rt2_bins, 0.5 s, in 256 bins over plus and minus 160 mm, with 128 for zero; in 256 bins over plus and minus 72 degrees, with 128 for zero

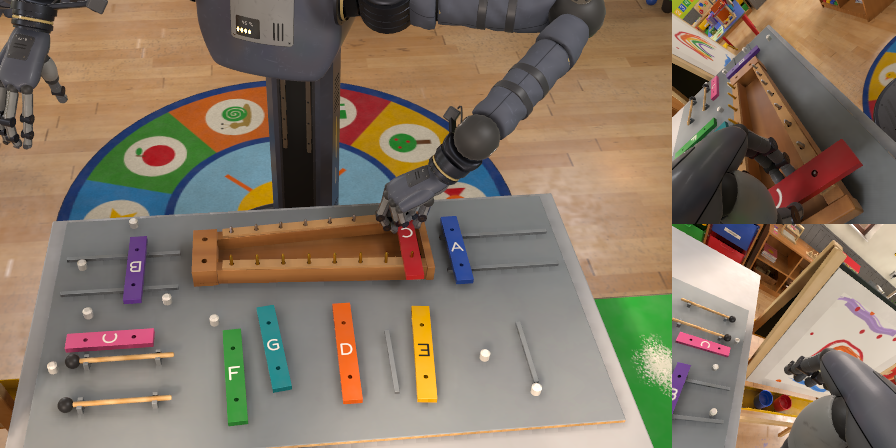R 518 -220 297, 0 0 -100, 100 0 0, 96, tips 15 -12 123, 21 106 124, 4 106 125, -13 107 122, -28 104 102. L 351 338 65, 2 2 -100, -36 93 1, 25, tips 15 -26 124, 23 -66 125, 6 -66 125, -10 -43 56, -22 -42 51. Camera 1389 499 1104, -68 -19 -71, -28 96 1

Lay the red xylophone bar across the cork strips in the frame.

0 128 128 128 128 128 128 0 128 128 128 128 128 128 128 128 128 128 128 128 128 128 128 128 128 127 128 128 128 211 127 142 132 130 121 130 129 121 130 128 128 128 128 128 128
